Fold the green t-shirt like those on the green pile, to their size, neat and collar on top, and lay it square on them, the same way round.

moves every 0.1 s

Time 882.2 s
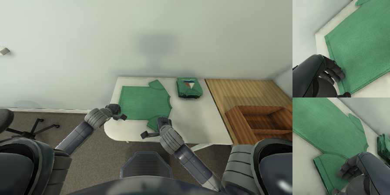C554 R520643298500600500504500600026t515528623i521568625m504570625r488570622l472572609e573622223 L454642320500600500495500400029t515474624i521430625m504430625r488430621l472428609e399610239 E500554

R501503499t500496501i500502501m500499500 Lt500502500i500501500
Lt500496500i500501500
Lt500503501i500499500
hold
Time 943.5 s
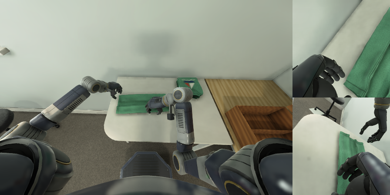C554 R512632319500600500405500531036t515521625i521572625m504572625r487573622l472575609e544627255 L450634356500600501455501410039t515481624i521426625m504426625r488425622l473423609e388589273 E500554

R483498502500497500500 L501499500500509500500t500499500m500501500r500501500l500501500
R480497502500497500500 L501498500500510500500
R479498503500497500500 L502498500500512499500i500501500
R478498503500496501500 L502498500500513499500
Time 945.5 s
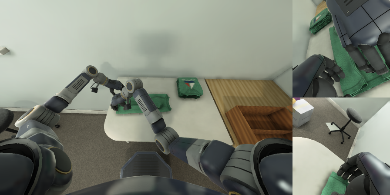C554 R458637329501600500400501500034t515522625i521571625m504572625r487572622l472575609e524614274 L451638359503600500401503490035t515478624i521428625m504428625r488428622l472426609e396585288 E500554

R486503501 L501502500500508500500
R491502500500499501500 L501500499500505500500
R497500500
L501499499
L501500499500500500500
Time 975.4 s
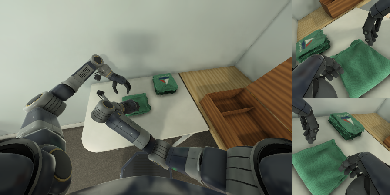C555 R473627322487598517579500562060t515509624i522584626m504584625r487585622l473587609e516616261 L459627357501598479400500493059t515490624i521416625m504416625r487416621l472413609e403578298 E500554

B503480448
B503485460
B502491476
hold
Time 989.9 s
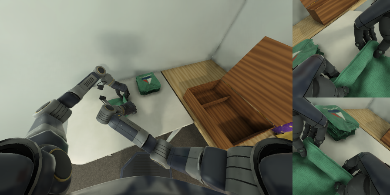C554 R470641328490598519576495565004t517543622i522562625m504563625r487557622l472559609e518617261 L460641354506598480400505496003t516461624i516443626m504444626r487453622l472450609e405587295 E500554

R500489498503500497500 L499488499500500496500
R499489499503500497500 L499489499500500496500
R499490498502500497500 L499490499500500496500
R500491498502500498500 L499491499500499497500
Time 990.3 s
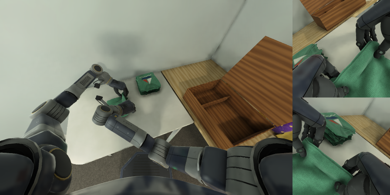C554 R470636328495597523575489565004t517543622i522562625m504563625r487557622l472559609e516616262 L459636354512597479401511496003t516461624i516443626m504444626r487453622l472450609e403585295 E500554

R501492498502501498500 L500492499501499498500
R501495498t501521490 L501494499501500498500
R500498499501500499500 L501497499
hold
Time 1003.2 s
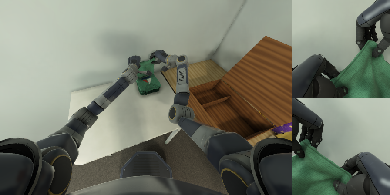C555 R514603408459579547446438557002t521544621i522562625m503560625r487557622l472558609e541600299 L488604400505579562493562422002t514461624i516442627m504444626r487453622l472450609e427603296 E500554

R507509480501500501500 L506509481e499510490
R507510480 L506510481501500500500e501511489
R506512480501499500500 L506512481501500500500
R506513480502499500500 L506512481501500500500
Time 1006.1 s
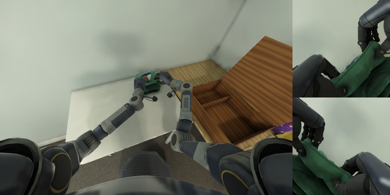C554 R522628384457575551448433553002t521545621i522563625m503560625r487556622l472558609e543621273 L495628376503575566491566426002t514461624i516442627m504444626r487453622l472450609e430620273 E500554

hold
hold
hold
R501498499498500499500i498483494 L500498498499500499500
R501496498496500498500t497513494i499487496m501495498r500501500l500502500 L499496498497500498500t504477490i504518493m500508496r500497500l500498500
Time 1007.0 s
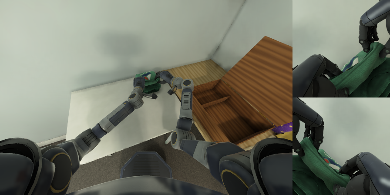C554 R523627383460581543445441560015t516533624i521563625m504564625r487564622l472566609e543620275 L495627375506580559493559420011t516466624i521440625m504440625r488444621l472440610e430619275 E500554

R501497497494500498500t498490501i500506501m500505501r500505500l500505500 L500497497494500498500t499513500i500489499m501489500r500490500l501491500
R501498498494500498500t500496500i500503500m500503500 L500497497494500498500t499505500i500496500m500496500r500495500
R501498498494500498500t500497500i500505500m500505500r500505500l500506500 L500498497494500498500t500507499i500493500m499493500r500491500l500490500
R501499497494500498500i500503500m500503500l500503500 L499498497494500498500t500502500i500497501m499498500r500494500l500494500
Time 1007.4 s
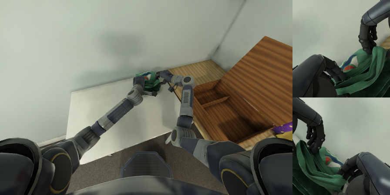C554 R524626382463586535444449565029t515524624i521568625m504569625r487569622l472571609e544618278 L495627374508586551495552415029t515476624i521432625m504431625r488433621l473431610e429617278 E500554

R501498497494500497500t500496500i500505500m500505500r500505500l500505500 L499498497494500498500t500505500i500494500m500495500r500493500l500493500
R502498498494500497500m500503500 L500499497494500497500i500496500
R502499498494500498500t500495500i500505500m500505500r500506500l500506500 L500499497494500498500t500505500i500495500m500495500r500494500l500494500
R502499497494500498500i500503500m500503500r500503500l500503500 L500499496494500498500r500497500l500497500
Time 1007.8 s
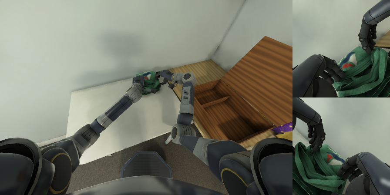C554 R525626381466590527442457569038t515520624i521574625m504574625r487574622l472576609e544617281 L495627373511590543497543410039t515480624i521426625m504426625r488426621l473424610e429616280 E500554

R502499497494500498500t500494500i500505500m500505500r500505500l500505500 L500499496494500498500t500505500i500495500m500495500r500495500l500495500
R501499497494500498500t501497500i500503500m500503500r500502500l500502500 L500499497494500498500
R501499497494500498500t501494500i500506500m500506500r500506500l501505500 L500499497494500498500t500505500i500494500m500495500r500494500l500495499
R501499498494500498500t500497500i500503500m500503500r500503500 L500500497494500498500i500497500r500497500e497494508
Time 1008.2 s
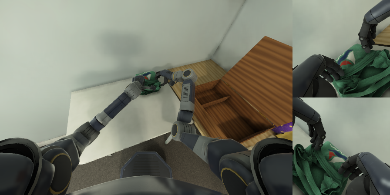C554 R525626380468593519441465573047t515516624i521578625m504578625r487578622l472580609e544615284 L495626371514593535498536407048t514485624i521422625m504422625r487421621l473419610e429615282 E500554

R502500497494500498500t500494500i500506500m500505500r500506500l500506500 L499500497494500498500t501506500i500495500m500495500r500495500l500495500
R502500497495500498500 L499500497494500498500l500496500
R501500498497500498500m500503500
L500499498499500499500t500501500
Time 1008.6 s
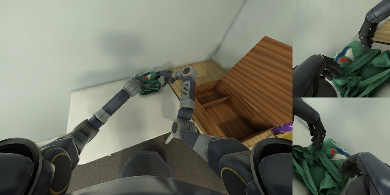C555 R526627379471595512440473576058t515510624i521584625m504583625r487584622l472587609e545613286 L495627370516595527499527404059t515490624i521416625m504417625r487416621l472413609e428613284 E500554

L500499499
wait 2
R500499499
R499499499
hold
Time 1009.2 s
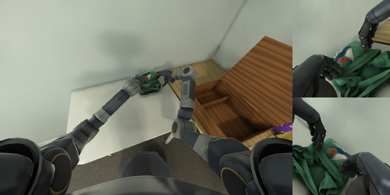C554 R526626379471595511440473576060t515510624i521584625m504584625r487585622l472587609e545613286 L495627370517595526499527404060t515491624i521416625m504416625r487416621l473413609e428613284 E500554

R499499499
hold
hold
R498494500496500499500t500497500i500502500m500503500r500503500l500503500 L498495498496500499500t500502500i500497500m500497500r500497500l500498500
R497489502492500498500t500496500i500504500m500504500r500504500l500504500 L497490497493500498500t500504500i500496500m500496500r500496500l500496500
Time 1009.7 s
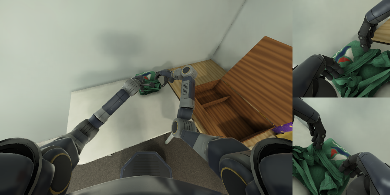C554 R526626379472596509440475576060t515509625i521585625m504585625r487585622l472588609e544612287 L495626370517595524499525403060t515491624i521416625m504416625r487415621l472413609e428612285 E500554

R497488503492500497500t500495500i500505500m500505500r500505500 L497489499492500497500t500505500i500495500m500495500r500495500
R498490504492500497500l501502499 L498490503492500497500
R498492505491500497500t500496500i500504500m500504500r500504500l500504498 L498492505491500497500t500504500i500496500m500496500r500496500l500497499
R497494506492500497500t500496500i500504500m500504500r500504500l500506498 L498495506491500497500t500503500i500497500m500496500r500497500l500497499
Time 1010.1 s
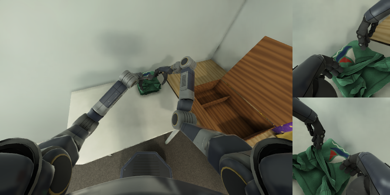C555 R525621381476597496439489579071t515504625i521590626m504590625r487590622l473589609e545605295 L494622371522597511500512401070t515496624i521410625m504411625r487410621l472409608e428608291 E500554

R497497507493500497500t500495500i500504500m500505500r500505500l499506498 L497497507493500497500t500505500i500495500m500495500r500495500l500496498
R497500506494500497500t500496500i500504500l499506498 L497499506494500498500l500497499
R498502504495500498500t500495500i500504500m500504500r500504500l500504498 L498502504495500498500t500505500i500495500m500495500r500495500l500496498
R500504502496500499500t500496500i500504500m500504500r500504500l500504498 L499504502496500498500
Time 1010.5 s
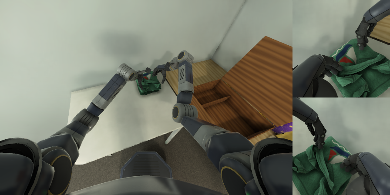C555 R524622384480597486439499579081t515499625i521595626m504595625r487595622l472595607e545599300 L493622373525597501500502400081t515501624i521405625m504405625r487405622l473406607e428605294 E500554

R501505500496500499500t500496500i500504500m500504500r500504500l500504498 L499505500496500499500t500504500i500496500m500495500r500495500l500495498
R501506499496500499500 L499506499496500499500t500503500i500497500r500497500
R501506499497500499500 L499507498497500499500
R501507498498500499500 L500506498498500499500
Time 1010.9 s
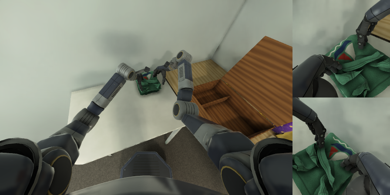C555 R524624384481596480439505579089t515495625i521599626m504599625r487599622l473597606e546597302 L493625373527596496500496400090t515506624i521401625m504401625r487400622l473402606e429604295 E500554

R501505495 L501503495
R502502492 L503501492
R503499490 L503500491
R503499490 L503500491
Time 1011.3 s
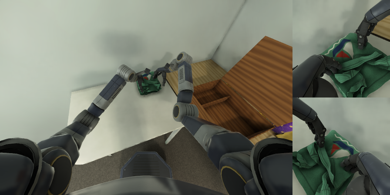C555 R525626382482596479439505579089t515494625i521599626m504599625r487599622l473597606e546599300 L494626371527596495500495400090t515506624i521400625m504401625r487400622l473401605e429606293 E500554

R503500490e496505496 L503500491e498500499
R503499491 L503499490
R503499491 L503499490
R503499490 L503500491
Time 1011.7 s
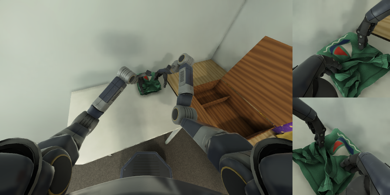C555 R526626377482596479439505579090t515494625i521599626m504599625r487599622l473597606e545602298 L495626367527596495500495400090t515506624i521400625m504401625r487400622l473401605e428607292 E500554

R503499490 L503500491
R502500490 L503499490
R502499491 L503499490
R503499491 L503499491
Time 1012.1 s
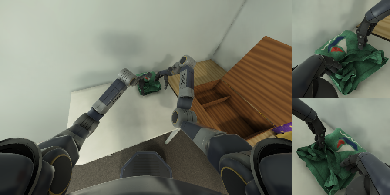C555 R527626374482596479439505579089t515494625i521599626m504599625r487599622l473597606e545605295 L496626363527596495500495400090t515506624i521400625m504401625r487400622l473401605e428608290 E500554

hold
hold
L500500499
hold
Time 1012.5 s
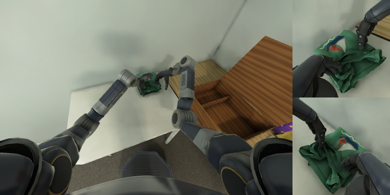C555 R528626372482596479439506579089t515494625i521599626m504599625r487599622l473597606e545606295 L496626362527596495500495400090t515506624i521400625m504401625r487400622l473401605e429609290 E500554

hold
hold
R501500495 L501499495
R503501491 L503500492
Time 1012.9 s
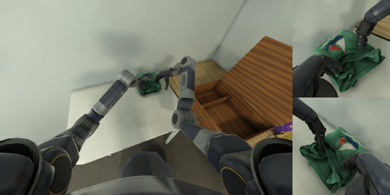C555 R528626372482596479439506579089t515494625i521599626m504599625r487599622l473597606e545606294 L497626361527596495500495400090t515506624i521400625m504401625r487400622l473401605e429609290 E500554

R503501490 L503500491
R503500490 L503500490
R503500490 L503500490
R503500491 L503500491
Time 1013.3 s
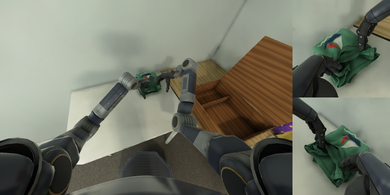C554 R530626368482596479439505579089t515494625i521599626m504599625r487599622l473597606e545609292 L498626357527596495500495400090t515506624i521400625m504400625r487400622l473401605e429611288 E500554

R503499491 L503499491
R503499490 L503499490
R503499490 L503500490
R503499491 L503499491
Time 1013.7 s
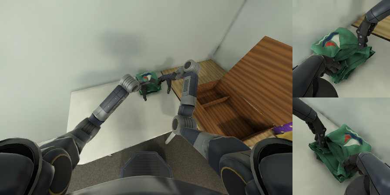C554 R531626364482596479439505579089t515494625i521599626m504599625r487599622l473597606e545611289 L499626353527596495500495400090t515506624i521400625m504400625r487400622l473401605e429612286 E500554

R503498491501500500500 L502497491
R503495492t500502500i500498500m500498500r501498500l499500500 L502495491502500501500t500499500i500501500m500501500r500503500l500501501
R504491494503500501500t500507501i500497501r501495500l500498501 L500492492503500501500t500493501i500504501m500502500r500506500l500504502
R506488495504500502500t500503500i500498500m500497500r500498500 L498488493504500501500t500497500i500504500m500504500r500503500l500503501e496498501
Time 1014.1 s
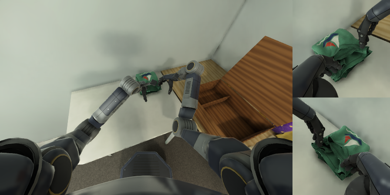C554 R533623361481597483439502579084t515498625i521597626m504597625r488596622l472596607e545612287 L500624350526596498500498400085t515502625i521403626m504402625r487404622l473404606e430613285 E500554

R509485496505500502500t500504501i500498500m500499500r500496500l500498501 L495485492505500502500t500495501i500503501m500502501r500504500l500503501
R512483498506500502500t500512501i499494500m500496500r500497500 L492483490506500502500t500487501i500507501m500505500r500503500l500502501
R516484498506500502500t500502499i500497499m500495500 L488484488506500502500t500497500i500504500m500505500
R518485498506500502500t500499499i500497500r500496500l500497501 L486486487506500503500i500501499r500504500l499500500
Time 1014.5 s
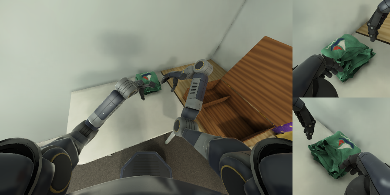C554 R538617360478597491439493579072t515505625i521592626m504593625r488593622l472594607e547613287 L495617346523597507500507400071t515495626i521409626m504407625r487408622l473407608e427613283 E500554

R518488500506500502500t500497499i500497500m500496500 L485489488506500503500t500503499i500500499m500504500
R517492501506500502500t500502500m500499500 L486492490506500502500t500500499i500502499r500502500
R510496500504500501500t501514500i500493500m500497500 L492496494i500503500
Rt500502500i500501500m500499500 Lt500494500i500504500m500503500
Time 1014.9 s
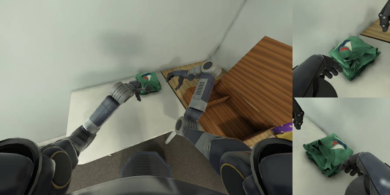C554 R544614361476597498439486578064t515509625i521587626m504590625r488590622l472591608e549613288 L491614343521597514500514401070t515496624i521411625m504410625r487410622l472408608e425616279 E500554

Rt500511500i500494500m500495500 Lt500499500i500501500m500501500
Rt499494500i500502500m501500500
Rm500501500 L500499499t500502500i500499500m500499500
R500499499m500502500
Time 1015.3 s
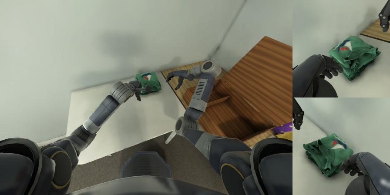C554 R544614361476597498439486578065t515508625i521588626m504589625r488590622l472591608e549613287 L491614343521597513500514401068t515495625i521411625m504411625r487410622l472408608e425615279 E500554

Rt500497499 L500500501501500501500t500498500i500502500m500501500r500503500l500503501
L501501507501499502500t500489500i500507500m500503500
L503501513501497503500t500496500i500505500m500505500r500505500l500505501
L505500516501496503500t500499500i500502500m500501500
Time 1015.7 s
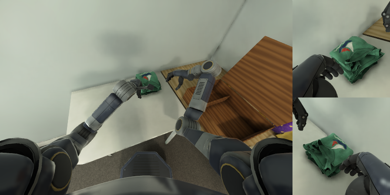C554 R544614361476597498439486578069t514505624i521589626m504589625r488590622l472591608e550613288 L491615348517597515502515401058t515489625i521416625m504415625r487414622l472413609e426614282 E500554

L505501518501496504500t500493499i500506500m500504500r500505500l500505500e504489519
L505502519501495504500t500498500i500503500r500503500l500502500e505488520
L505501520501495504500t500496500i500505500m500505500r500505500l500504500
L505501521502495505500t500499500m500505500r500504500l500503500
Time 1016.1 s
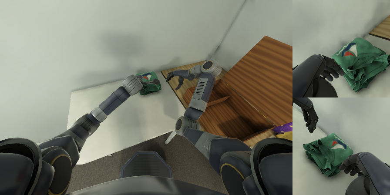C554 R544614361476597498439486578069t514505624i521589626m504589625r488590622l472591608e550612288 L493615356511598517508516402052t515486624i521420625m504418625r487418622l472416609e429609290 E500554

L505502521502495505500t500496500i500505500m500505500r500505500l500504500
L504502521501495505500m500505500r500505500l500504500
L504501520501495504500t500496500i500505500m500505500r500505500l500504500
L504501519502495504500t500496500i500504500m500505500r500505500l500504500
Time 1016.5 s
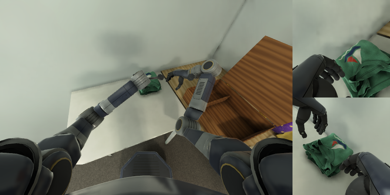C555 R544614361476597498439486578069t514505624i521589626m504589625r488590622l472591608e549612287 L495616367501598519515519403041t515482624i521426625m504425625r487425622l472422609e434604297 E500554

L504501516502496504500t500496500i500505500m500505500r500505500l500504500
L503500513501497503500t500496500i500504500m500505500r500504500l500504500
L502502509501498502500t500496500r500503500l500504500
L501505504t500493499i500503500
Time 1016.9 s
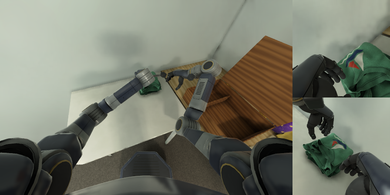C555 R544614361476597498439486578069t514505624i521589626m504589625r488590622l472591608e549613287 L496617372496598521518521404032t515478624i521430625m504430625r488430622l472427609e438601300 E500554

L500508500t500498500i500501500
L499510499t500494498i500504499m500502499e497501498
L499510499t500502500i500499500m500501500
L499510499
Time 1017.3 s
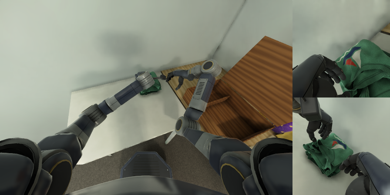C554 R544614361476597498439486578069t514505624i521589626m504589625r488590622l472591608e549613287 L497622372496598521518521404026t515473623i521432625m504431625r488430622l472428609e437602299 E500554

L500510499t500503501m500499500
L500508499m500499500
L500506499
hold
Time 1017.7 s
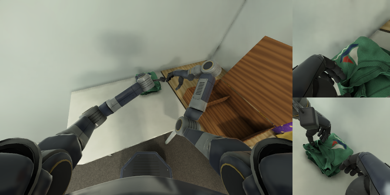C555 R544614361476597498439486578069t514505624i521589626m504589625r488590622l472591608e549613287 L497626372496598521518521404030t515476624i521431625m504431625r488430622l472428609e437603298 E500554

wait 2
Li500501500r500501500l500501500
L500499499499500500500t500497500r500505500l500506500
L500499499498500499500t500493499i500503500m500501500r500505500
Lt500499500i500501500m500499500
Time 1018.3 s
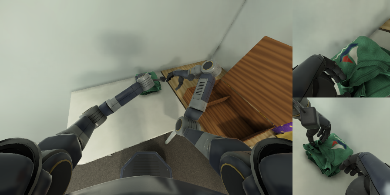C554 R544614361476597498439486578069t514505624i521589626m504589625r488590622l472591608e549613287 L497626372496598520518520404028t515474624i521432625m504431625r488433622l472431610e437603298 E500554

L499500500499500500500t500496499i500503499m500502500r500503500l500502500
L500500500498500500500t500499500i500503500m500503500r500501500
Lt500497500i500504500m500504500r500502500l500502500
L500499499499500499500t500498501m500505500
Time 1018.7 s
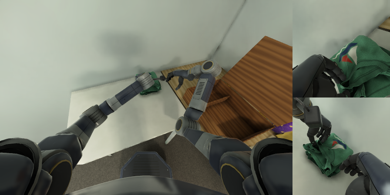C555 R544614361476597498439486578069t514505624i521589626m504589625r488590622l472591608e549613287 L497626373497598517518518403020t515470624i521436625m504433625r488436622l472435609e438603299 E500554

L499500499498500499500i500504500m500504500r500503500l500503500
L499500500498500500500t500497500m500505500
Li500501500m500501500r500504500l500504500
L500500499499500500500t500492498i500503499m500502500r500504500l501504500
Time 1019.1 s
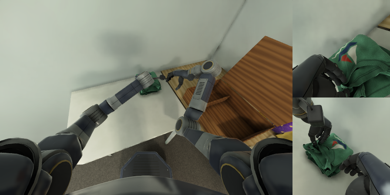C555 R544614361476597498439486578069t514505624i521589626m504589625r488590622l472591608e549613287 L497626373497599515518515403013t515467624i521439625m504438625r488440622l472438610e438602299 E500554

L500500499498500499500t501487496i500506498m500502499
L500499499498500499500t501487496i500507498m500503499r500502500
Ll500501500
L500500500499500500500m500502499r500501500l500501500
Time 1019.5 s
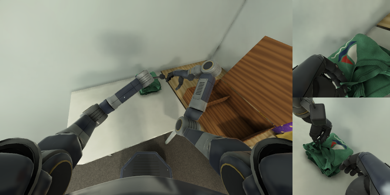C555 R544614361476597498439486578069t514505624i521589626m504589625r488590622l472591608e549613287 L497626373498599512518513402001t516457621i521443624m504440624r488443622l473441609e439602300 E500554

L500500500498500500500r500501500
Li499504499r500502500l500501500
Lm500502500
Lt500495498
Li500505499l500501500
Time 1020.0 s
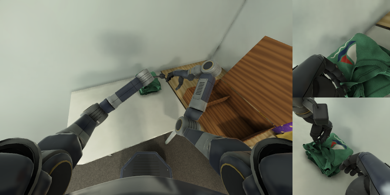C555 R544614361476597498439486578069t514505624i521589626m504589625r488590622l472591608e549613287 L497626373498599511518511402000t516457622i520443624m504441624r488445622l473442609e439601300 E500554

Lt501494498
hold
Li500505498m500502499r500501500l500501500
L500499497501500500500t501493498
L500498496502500500500
L501497495503500501500
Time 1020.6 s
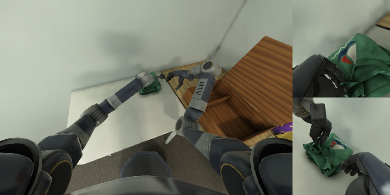C555 R544614361476597498439486578069t514505624i521589626m504589625r488590622l472591608e549613287 L497626372498599512518512402000t516457622i521443625m504442624r488446622l472444609e439602300 E500554

L502496494504500501500
L502496494505500501500
L502497494505500500500i499506498
L502499493504500500500
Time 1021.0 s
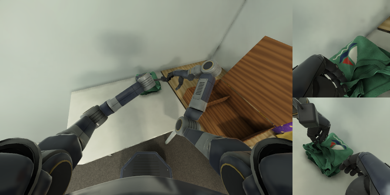C555 R544614361476597498439486578069t514505624i521589626m504589625r488590622l472591608e549613287 L498625370497598519518519403000t516457622i521443625m504442624r488446622l472444609e438603298 E500554

L502499493504500501500l500501500
L502500494504500501500
L502501494504500501500m500503500
L502500495504500501500
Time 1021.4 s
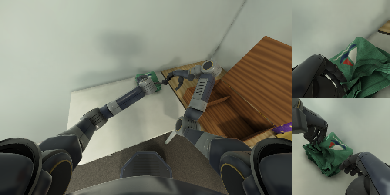C555 R544614361476597498439486578069t514505624i521589626m504589625r488590622l472591608e549613287 L499625368496597525518525405000t516457622i520443625m504442624r488446622l472445609e438605296 E500554

L501500496m500503499r500501500
L501500497501500500500t501493498i500507498
hold
L500500499
